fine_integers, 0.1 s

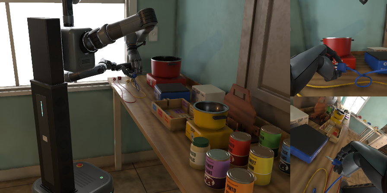R 330 -290 169, 9 -8 -99, -64 -77 0, 15, tips 16 31 123, 25 63 124, 6 61 124, -14 43 56. L 445 -144 102, 15 -75 -65, -86 23 -46, 7, tips 8 -30 122, 25 -62 125, 6 -45 63, -14 -43 56. Base. Camera -987 -1452 574, 73 61 -31, 65 -76 1
32996,-29049,16940,29110,-10453,1730,1507,1627,3057,12287,2495,6281,12418,560,6146,12386,-1359,4310,5624,44527,-14359,10178,13831,-22081,11269,706,814,-3007,12220,2490,-6234,12454,560,-4492,6319,-1360,-4324,5616,0,0,0

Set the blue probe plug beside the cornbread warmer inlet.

30555,-31349,13191,29070,-10446,1673,58,2013,5917,11096,2396,4890,11921,560,4718,11728,-1339,4320,5626,43806,-16009,10358,13833,-22076,11271,0,2157,-6673,10618,2198,-2728,10512,560,-4494,6310,-1349,-4328,5608,-21,0,3
